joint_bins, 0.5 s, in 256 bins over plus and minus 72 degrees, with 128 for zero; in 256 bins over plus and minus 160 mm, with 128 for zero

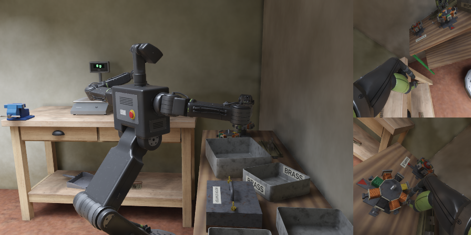R joints 78 62 -77 98 90 -55 -8, 520 -250 105, 2 2 -100, 74 67 3, 1, tips 15 35 124, 16 57 125, 6 44 74, -10 40 66, -22 39 60. L joints 106 95 -80 133 101 -73 10, 331 312 222, 1 -1 -100, -87 50 -1, 0, tips 15 -36 124, 16 -58 125, 6 -43 75, -10 -40 66, -21 -39 59. Torso joints 373. Base. Camera -909 -1302 562, 65 73 -21, 74 -67 -2

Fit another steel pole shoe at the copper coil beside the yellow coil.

131 128 129 129 128 124 130 17 127 129 128 128 130 128 128 128 128 128 128 128 128 128 128 128 128 128 128 128 128 128 0 128 128 128 128 128 128 128 128 128 128 128 128 128 128 128 128 128 128 128
